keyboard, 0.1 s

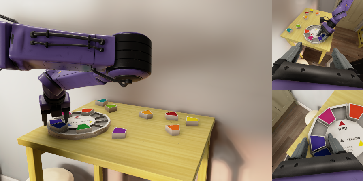R -294 341 833, -21 83 52, 93 0 38, 62. L -504 132 890, 82 56 -12, -21 10 -97, 94. Camera 382, 0 27 96, 100 0 0

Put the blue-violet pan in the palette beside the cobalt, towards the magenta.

-
